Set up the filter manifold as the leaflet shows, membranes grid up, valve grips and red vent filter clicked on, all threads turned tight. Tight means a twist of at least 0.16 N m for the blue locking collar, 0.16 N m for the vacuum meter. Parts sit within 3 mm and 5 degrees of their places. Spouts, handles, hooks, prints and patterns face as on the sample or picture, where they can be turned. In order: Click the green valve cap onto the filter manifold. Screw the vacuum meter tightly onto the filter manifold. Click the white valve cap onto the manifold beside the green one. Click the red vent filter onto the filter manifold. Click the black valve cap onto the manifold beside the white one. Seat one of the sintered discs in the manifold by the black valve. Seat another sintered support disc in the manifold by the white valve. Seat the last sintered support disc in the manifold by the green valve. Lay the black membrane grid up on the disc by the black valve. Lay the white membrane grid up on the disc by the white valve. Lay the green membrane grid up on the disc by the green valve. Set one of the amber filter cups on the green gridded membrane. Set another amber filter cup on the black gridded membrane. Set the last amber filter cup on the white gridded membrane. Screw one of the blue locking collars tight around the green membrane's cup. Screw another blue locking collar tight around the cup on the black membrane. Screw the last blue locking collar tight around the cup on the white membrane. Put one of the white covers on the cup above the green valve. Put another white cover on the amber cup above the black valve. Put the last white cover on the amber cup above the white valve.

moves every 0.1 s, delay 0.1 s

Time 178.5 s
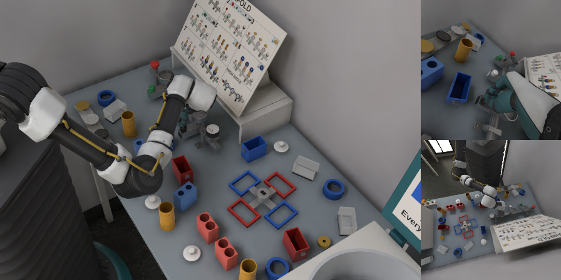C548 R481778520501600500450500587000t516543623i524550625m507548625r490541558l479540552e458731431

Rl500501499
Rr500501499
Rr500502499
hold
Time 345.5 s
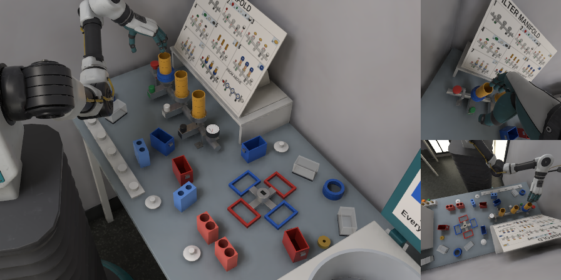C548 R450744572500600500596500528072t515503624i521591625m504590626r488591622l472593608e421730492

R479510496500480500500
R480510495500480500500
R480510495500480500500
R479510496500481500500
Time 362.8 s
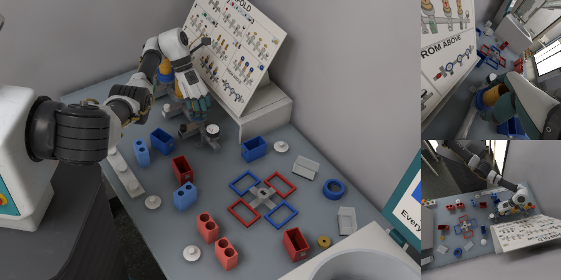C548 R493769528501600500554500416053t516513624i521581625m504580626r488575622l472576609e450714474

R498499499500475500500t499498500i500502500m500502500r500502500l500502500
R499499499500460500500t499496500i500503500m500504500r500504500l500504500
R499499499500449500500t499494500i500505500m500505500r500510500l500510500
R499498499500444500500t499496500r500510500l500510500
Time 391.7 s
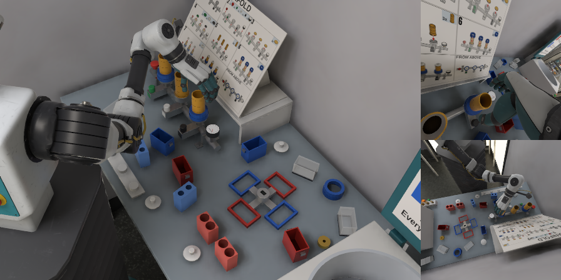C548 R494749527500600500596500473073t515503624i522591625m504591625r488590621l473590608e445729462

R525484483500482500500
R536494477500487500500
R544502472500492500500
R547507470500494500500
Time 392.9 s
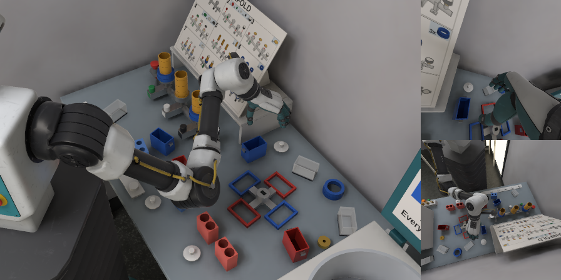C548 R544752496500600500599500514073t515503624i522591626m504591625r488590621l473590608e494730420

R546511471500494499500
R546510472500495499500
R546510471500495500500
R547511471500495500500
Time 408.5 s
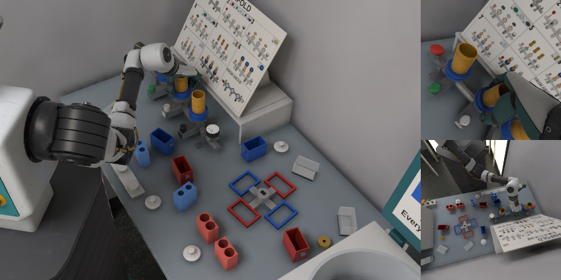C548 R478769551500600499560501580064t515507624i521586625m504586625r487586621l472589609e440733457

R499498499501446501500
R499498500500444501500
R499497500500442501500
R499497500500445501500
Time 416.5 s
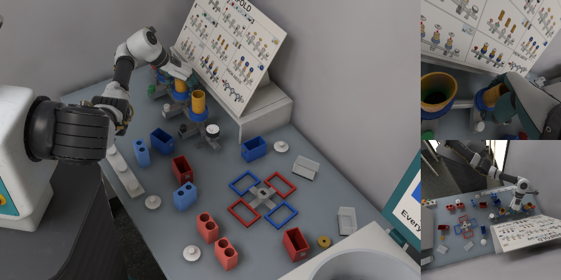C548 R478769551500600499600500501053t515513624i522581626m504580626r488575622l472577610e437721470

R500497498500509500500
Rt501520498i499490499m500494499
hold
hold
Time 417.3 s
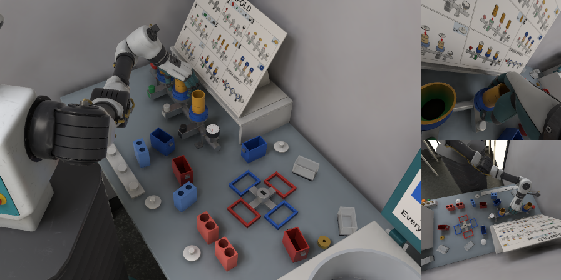C548 R478769551500600499600500498054t516512625i521581626m504580626r488575622l472577610e438716473

R499498499500458500500t499495500i500505500m500506500r500507500l500507500
R499498499500453500500i500505500r500510500l500508500
R499499499500450500500t500498500i499502500l500506500
R499499499500450500500t500501500
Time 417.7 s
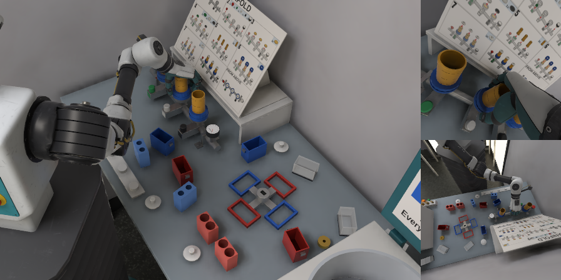C548 R478769551500600499583500556064t515507625i522587626m504586626r488584622l472586610e437730462

R499498499500451500500t500501500l500502500
R499498499500449501500m500499499
R499498500500449501500
R499498500500451501500
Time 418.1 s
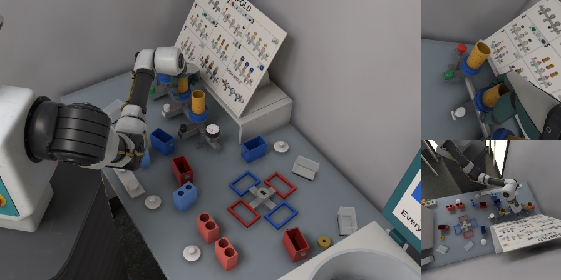C548 R479769551500600499525501597063t515508625i521586626m504586625r488586622l472588609e446735454

R498498499500451501500
R498498499500450501500
R499498499500451501500
R499498499500453501500
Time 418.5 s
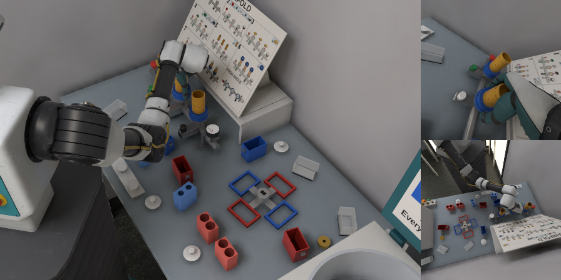C548 R478769551501600499456501590063t515508625i521586626m504585625r488586622l472588610e459731457

R499498499500459501500
R499498499500469501500
R499498498500480500500
R499498498500491500500
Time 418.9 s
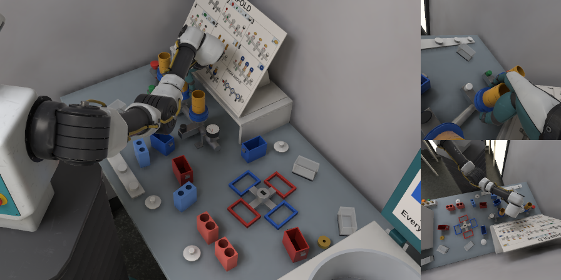C548 R479769551500600500417500555063t515508625i521586626m504585625r488586622l472588610e466717468

hold
hold
hold
R499498499500501500500t500504500i500496500m500495500r500495500l500497500
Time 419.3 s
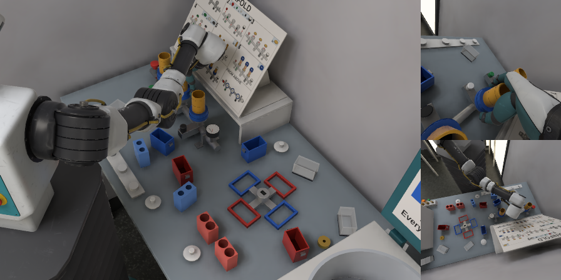C548 R479769551500600500414500552063t515508625i521586626m504585625r488586622l472588610e467713471

R498498499500502500500
R498498499500506500500t500504500i500496500m500495500r500495500
R499498499500512500500t500504500i500496500m500499500r500495500l500497499
R499498498500525499500t500499500i500496500m500501500r500495500
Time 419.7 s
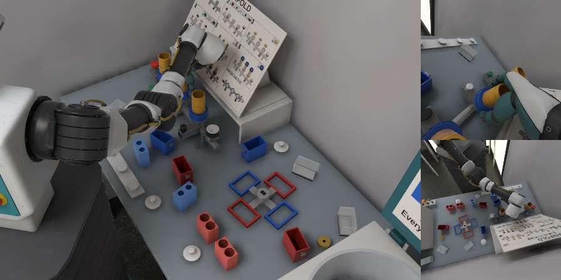C548 R478769551500600500418500557056t515511625i521583626m504581625r488581622l472585610e466715469

R499498498500537499500t501502500i500499500m500499500l500494500
R498499498500545500500t501509499i500496499m500496499
R499499499500551500500t501517498i500492499m500494499
R499499500500554499500t501518498i499490499
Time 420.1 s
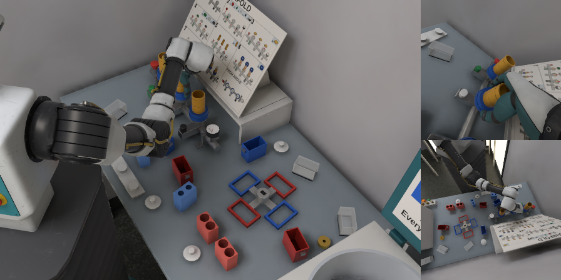C548 R478769551500600499459501591054t515513624i521582625m504582625r488576622l472579609e462728459

R499498500500555499500t501518497i499488499m500492499r500499500l500499500
R499498500500556499500i499487499m500491499r500498500l500498500
R500498500500554499500
R500498499500553499500
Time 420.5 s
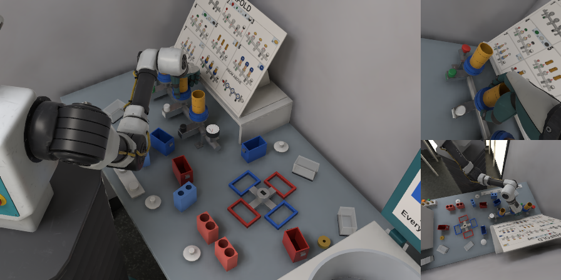C548 R478769551500600499536501593053t515513624i521581625m504581625r488575622l472577609e447736454

R500498499500553499500
R499498499500552499500
R499498499500550499500
R500498499500546499500
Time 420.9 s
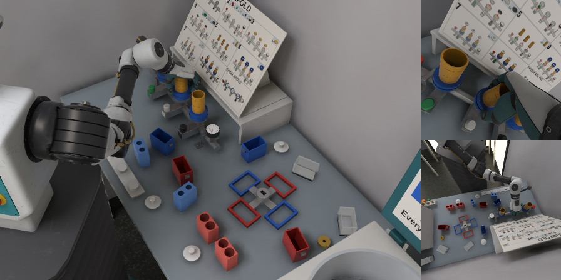C548 R478769551500600500590500543052t516513624i521581625m504580625r488575622l472577609e438730461

R500497499500541499500t499519498i499489499m501493499
R500497498500530499500
R500497498500518500500
R499497498500508500500
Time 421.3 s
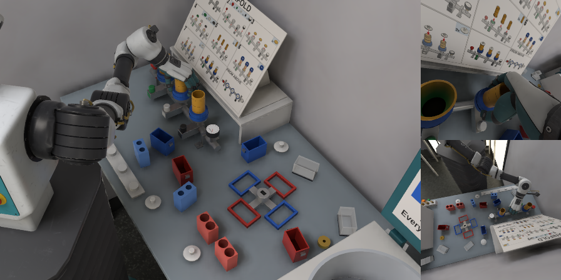C548 R478769551500600500600499494053t515512624i521580626m504580625r488575622l472577609e437718472

hold
hold
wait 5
R499498498500497500500t500511499i500494499m500496499
R500498498500492500500t500501500i500499500m500499500
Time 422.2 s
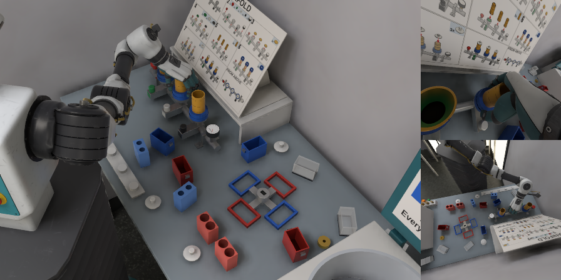C548 R478769551500600500599500490053t515513625i521581626m504580626r488575622l472577609e438715474

R500498498500479500500t500498500i500502500m500502500r500502500l500502500
R499498499500466500500t499496500i500504500m500504500r500505500l500505500
R499498499500457500500t499495500i500506500m500506500r500511500l500511500
R499498499500453500500t499496500m500504500r500510500
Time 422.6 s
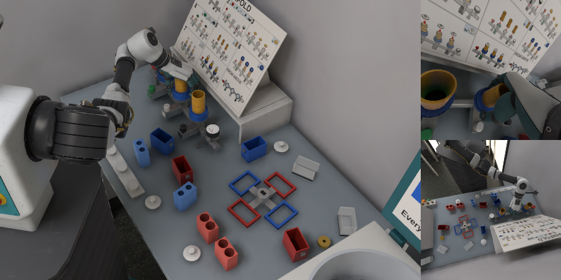C548 R478769551500600499598500517057t516510625i521583626m504582626r488576622l472579610e437723468

R499499499500451500500t500499500i500501500
R499499500500450500500
R499498499501450500500
R499498499501450501500
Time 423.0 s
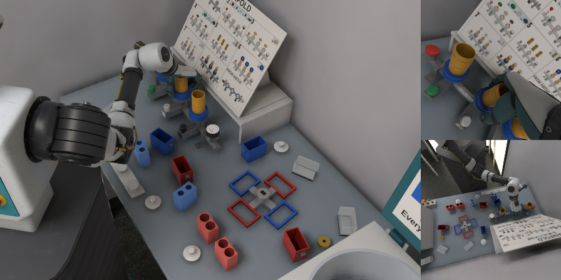C548 R479769551500600499565501576064t515507625i521587626m504586626r488586622l472588609e440734457

R499498499500450501500
R499498499500451501500
R498498500500450501500
R498498500500450501500
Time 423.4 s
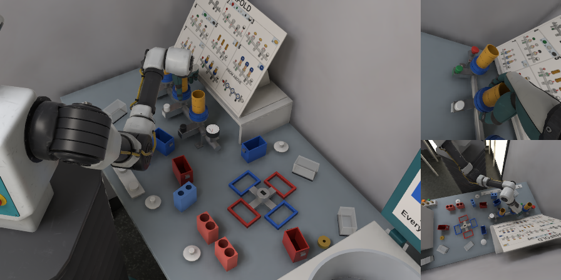C548 R479769551501600499499501600064t515507625i521586626m504586626r488586622l472588609e453735454

R499498499500451501500
R499498499500454501500
R499498499500459501500
R499497499500469500500
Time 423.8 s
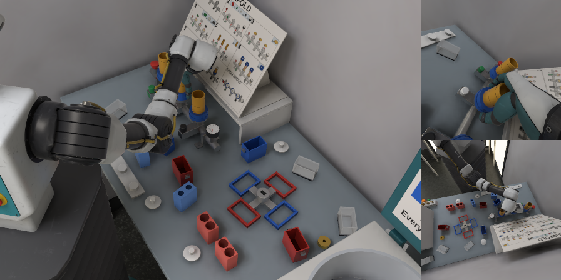C548 R479770551501600500435501576064t515507625i521586626m504586626r488586622l472588609e464724462

R499498498500480500500
R498498498500491500500
hold
R499498498
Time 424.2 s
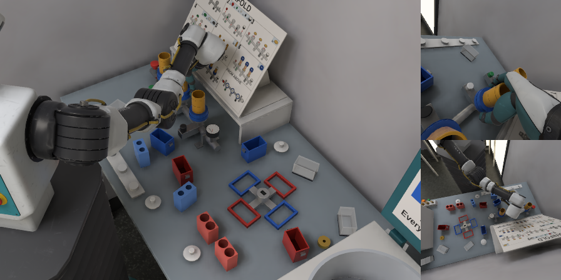C548 R478769551500600500414500552064t515507625i521586626m504586626r488586622l472588609e466714470

hold
Rt500504500i500496500m500495500r500495500l501496500
R499498499499501500500
R499498499500504500500t500504500i500495500m500495500r500495500l500496500
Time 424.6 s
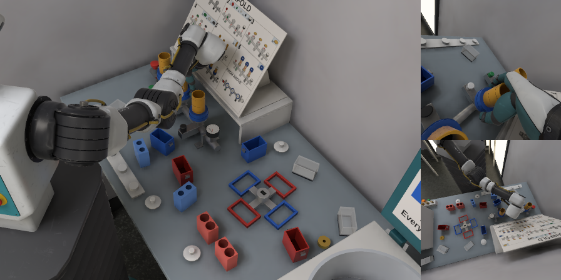C548 R479769551500600500415500552060t515509625i521584626m504584626r488584622l473585610e466714470

R499498499500508500500t500504500i500495500m500500499r500495500l500497500
R499498498500517500500t500504500i499499500r500495500l500497500
R499498499500530499500t500502500i499499500m500498500l500496500
R499499499500541499500t501508499i499495499m500496500
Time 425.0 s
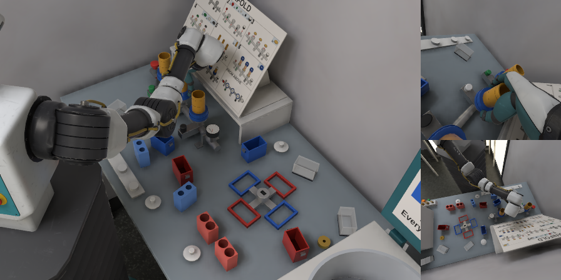C548 R478769551500600499425501566056t515512625i521583626m504583625r488578622l473581610e466718467

R499498499500548499500t501515498i499490499m500494499
R499498499500552500500t501517498i500488499m500494499
R499498499501555500500t501518498i500486499m500492499r500498500l500497500
R499498499500555499500
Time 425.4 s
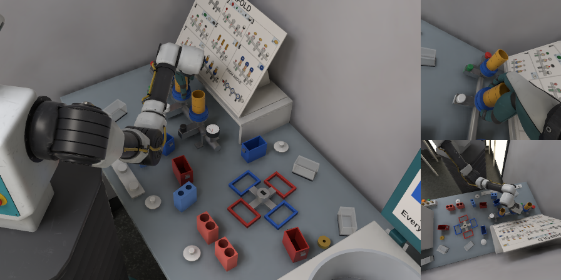C548 R478769551500600499486501599053t515514624i522582625m504581625r488577622l473579610e457733456

R499498499500554499500r500498500
R499498499500554499500t501517497
R499498499500553499500
R500498499499553499500
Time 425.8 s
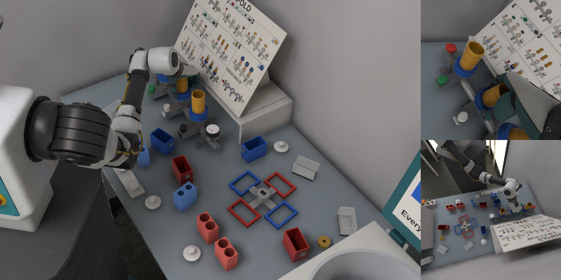C548 R478769551499600500559501581052t516514625i522582626m504581626r488575622l472576610e443735455

R500498499499552499500
R500498499500548499500
R499498499500545499500
R499497499500537499500
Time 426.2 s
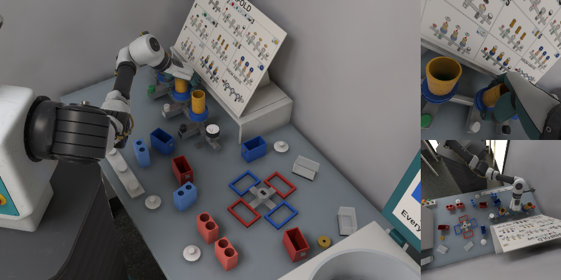C548 R478770551500600500597500522052t516513624i522581626m504580626r488575622l472576610e437726465

R500497499500525499500
R500497498500514500500
R500497498500506500500
Rt500520497i498489498
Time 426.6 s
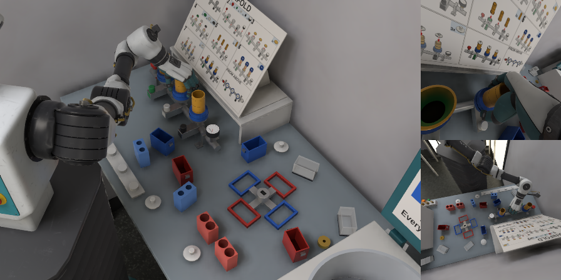C548 R478770551500600500599500490052t516513624i522581626m504580626r488575622l472576610e438716474

hold
hold
R499497498500497500500t500510499i500494499m500497499
R499497498500492500500t501500500i501500500m500499500
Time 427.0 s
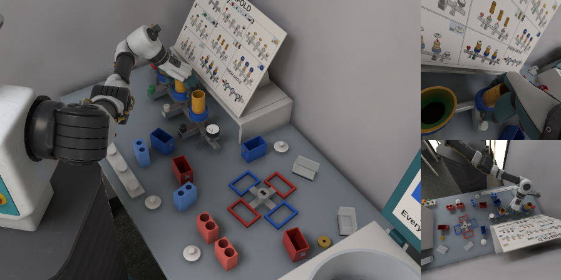C548 R478770551500600499599500490052t516513624i521581625m504580626r488575622l472576610e438715475

R499497499500478500500t500498500i501502500m500502500r500502500l500502500
R499497499500465500500t499496500i500504500m500504500r500505500l500505500
R499498499500458500500t499495500i500505500m500506500r500512500l500508500
R499499499500454500500t498496500i499503500r500510500l501507500
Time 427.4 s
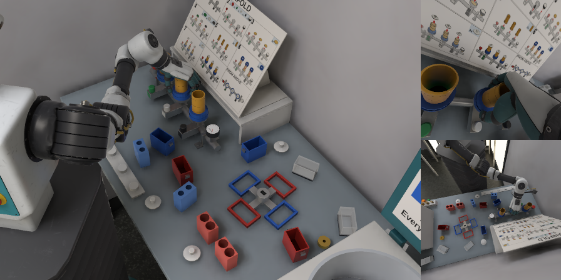C548 R478769551500600499597500525059t516509624i522584625m504583626r488578622l472580610e437724468

R499499499501451500500t499499500l501505500
R499499499501450501500l500503500
R499498499500450500500l499503500
R499498500500450500500
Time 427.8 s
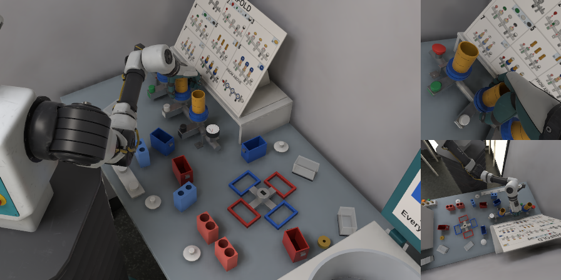C548 R479769551500600499558501581064t515507624i521586625m504586626r488586622l473587610e440734457

R499498500500449500500
R499499499500450501500
R498498499500450501500l500501499
R498498499500450501500
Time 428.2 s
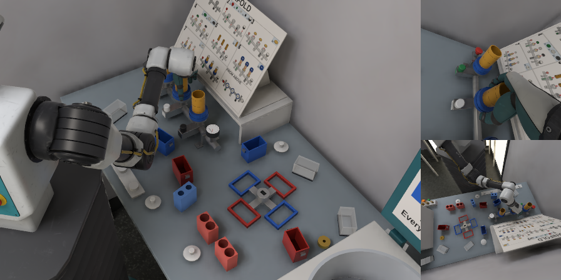C548 R479770551501600499490501599064t515507624i521586625m504586626r488586622l472588610e452735454

R499498499500452501500l500502499
R499498499499453501500
R499497499499458501500
R498497499500469501500
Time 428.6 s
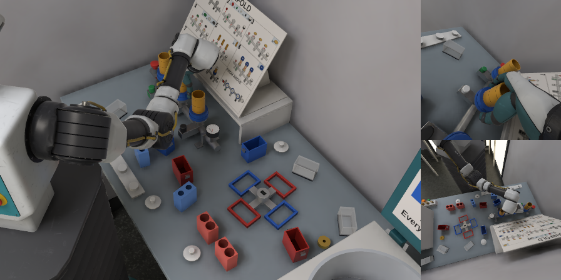C548 R479770551501600499429501571064t515507624i521586625m504586626r488586622l473586610e464724462

R499498499500480501500
hold
R499497498500498500500
hold
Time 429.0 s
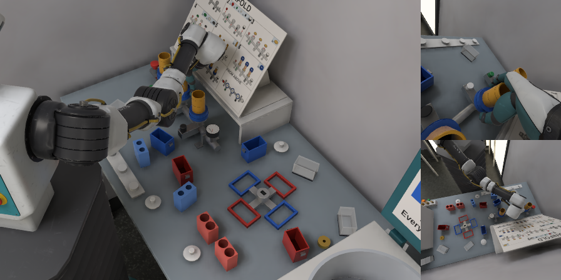C548 R479770551500600500414500552064t515507624i521586625m504586626r488586622l473586610e467713471

hold
R499498499500501500500t500505500i500495500m500495500r500495500l500499499
R499498499500503500500l500499499
R499498499500506500500t500505500i500495500m500495500r500495500l499500499
